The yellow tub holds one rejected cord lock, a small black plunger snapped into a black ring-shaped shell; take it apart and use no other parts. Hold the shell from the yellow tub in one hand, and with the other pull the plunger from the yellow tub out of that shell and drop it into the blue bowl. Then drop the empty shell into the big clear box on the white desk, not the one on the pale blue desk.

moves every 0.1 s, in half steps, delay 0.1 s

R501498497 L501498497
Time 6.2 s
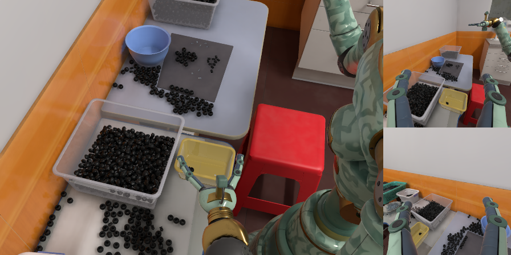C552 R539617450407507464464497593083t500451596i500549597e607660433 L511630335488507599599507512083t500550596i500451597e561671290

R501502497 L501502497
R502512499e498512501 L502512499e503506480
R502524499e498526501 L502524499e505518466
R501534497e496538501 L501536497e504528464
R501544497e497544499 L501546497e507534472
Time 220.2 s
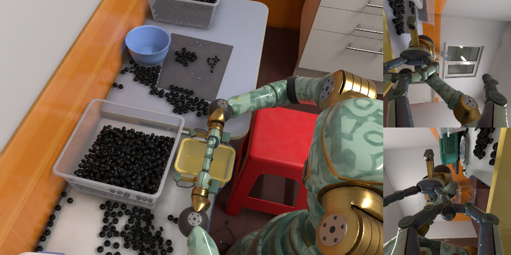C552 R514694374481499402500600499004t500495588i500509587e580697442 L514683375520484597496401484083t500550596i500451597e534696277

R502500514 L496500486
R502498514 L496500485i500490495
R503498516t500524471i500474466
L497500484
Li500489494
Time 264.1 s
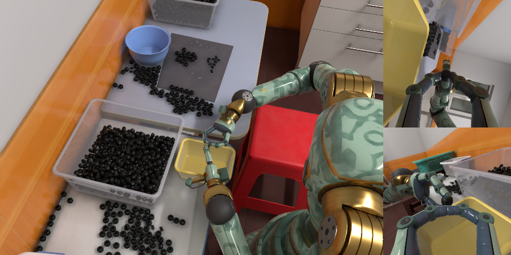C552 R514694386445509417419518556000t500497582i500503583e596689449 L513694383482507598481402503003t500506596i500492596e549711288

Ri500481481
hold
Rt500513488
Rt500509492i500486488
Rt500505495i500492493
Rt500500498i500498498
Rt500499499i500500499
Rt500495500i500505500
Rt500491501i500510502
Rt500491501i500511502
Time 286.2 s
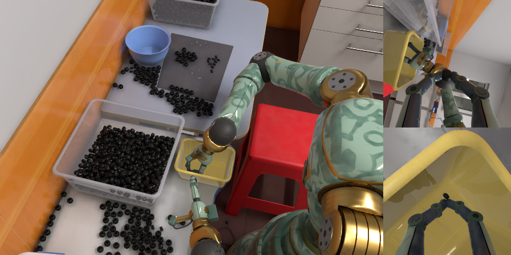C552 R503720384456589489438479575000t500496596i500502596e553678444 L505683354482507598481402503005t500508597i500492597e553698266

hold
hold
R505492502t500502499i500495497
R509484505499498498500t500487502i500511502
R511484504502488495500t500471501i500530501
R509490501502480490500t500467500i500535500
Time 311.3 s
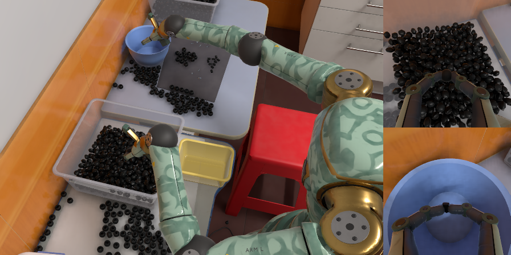C552 R465699495444568547564500577003t500492584i500506584e544661442 L465695381449579534555500583005t500508597i500492597e509675309

hold
hold
hold
L502498495
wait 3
Rt500501499i500497498
Rt500499500i500499500
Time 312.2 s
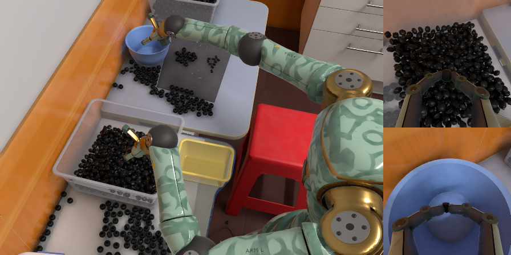C552 R465699495444568547564500577003t500492584i500506584e543661442 L465695381449579534555500584005t500508597i500492597e509675308

Rt500498500i500502500
Rt500496500i500505500
Rt500490500i500512500
Ri500512500
hold
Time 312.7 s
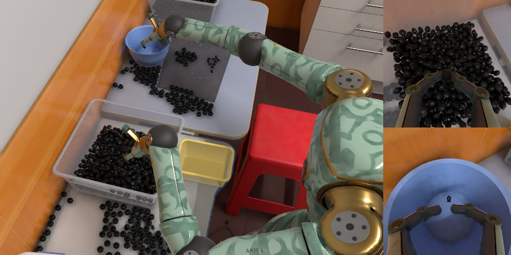C552 R465699495444568547564500577009t500489584i500509584e543661442 L465695381449579534555500584005t500508597i500492597e509675308

hold
Rt500499501
hold
hold
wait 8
R511472491 Lt500495498i500506498
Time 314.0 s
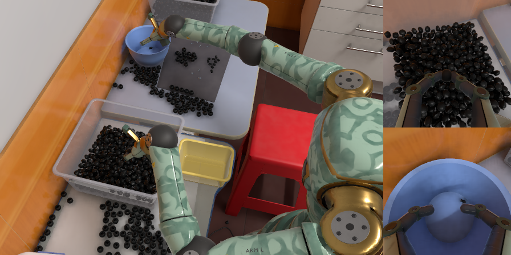C552 R465699495444568547564500577028t500480585i500519585e543661442 L465695381449579534555500584005t500508597i500492597e509675308

R518446486t500494499i500505500 Lt500498499i500502499
R529424477t500489501i500510502 Lt500501500i500499500
R537412469t500490501 L501498497t500503500i500497500
R546410461 Lt500505500i500496500
R549418457 Lt500518499i500484499
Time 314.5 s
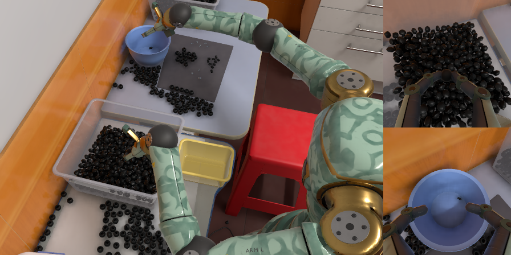C552 R469687491444568547564500577042t500473585i500525586e555656452 L465695381449579534555500583008t500509597i500490597e509675308

R544432461 Lt500516500i500486500
R533448471i500501500 Lt500510500
R518470481 Lt500503500
hold
hold
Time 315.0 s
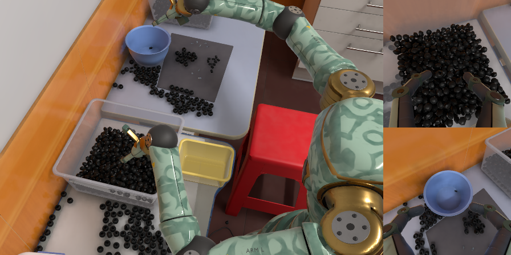C552 R479670483444568547564500577049t500469586i500529586e566651457 L465695381449579534555500584039t500526597i500475597e509675308

hold
hold
hold
hold
hold
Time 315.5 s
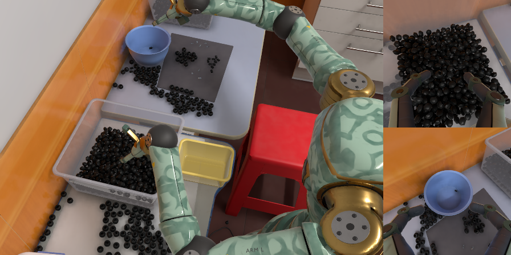C552 R479670483444568547564500577050t500469586i500530586e566650457 L465695381449579534555500583040t500526597i500475597e509675308

hold
hold
hold
hold
hold
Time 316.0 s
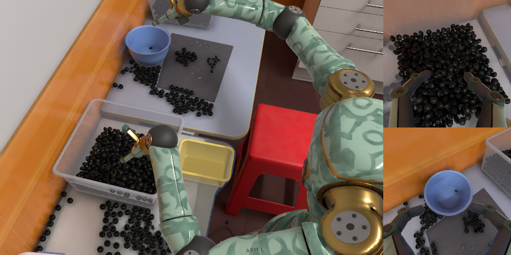C552 R479670483444568547564500577050t500469586i500530586e566650457 L465695381449579534555500584040t500526597i500475597e509675308

hold
L505472496e493482499
L509446492t500505500i500495500
R502496495 L517422488
L523408483
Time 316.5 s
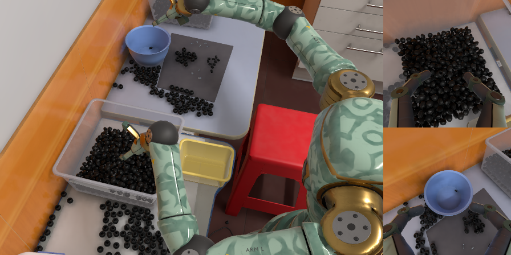C552 R479670483444568547564500577050t500469586i500530586e566651457 L466690380449579534555500583042t500527597i500474597e508672308

L528402479
L532406478e491452493
L529422481
L523442483
L513468490
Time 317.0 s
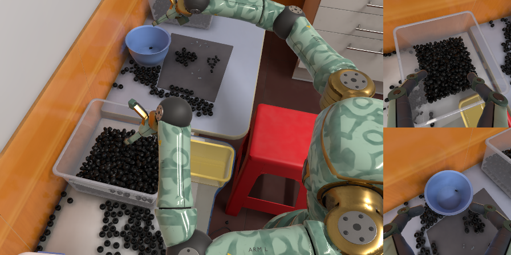C552 R479669482444568547564500577050t500469586i500530586e566650457 L473667376449579534555500584050t500531597i500470597e505661306

hold
hold
L501498497
hold
hold
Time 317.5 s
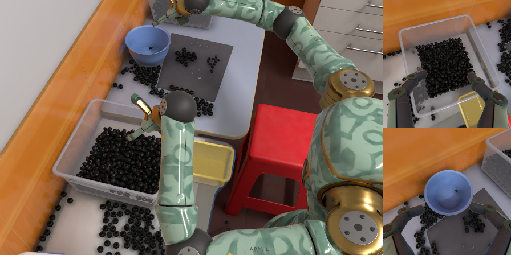C552 R479670482444568547564500577050t500469586i500530586e566650457 L474663375449579534555500583050t500531597i500470597e505659306

hold
hold
hold
hold
hold
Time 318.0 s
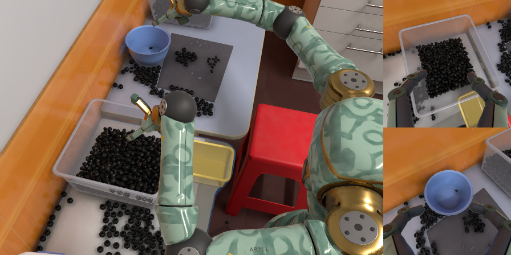C552 R479669482444568547564500577050t500469586i500530586e566650457 L474663375449579534555500584050t500531597i500470597e505659306

hold
hold
hold
hold
hold
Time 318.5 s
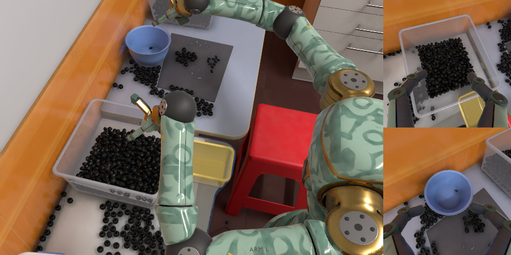C552 R479669482444568547564500577050t500469586i500530586e566650457 L474663375449579534555500583050t500531597i500470597e505659306

hold
hold
hold
hold
hold
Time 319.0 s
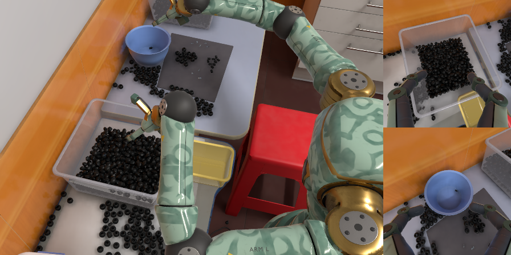C552 R479669482444568547564500577050t500469586i500530586e566650457 L474663375449579534555500583050t500531597i500470597e505659306

hold
hold
hold
hold
hold
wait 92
done
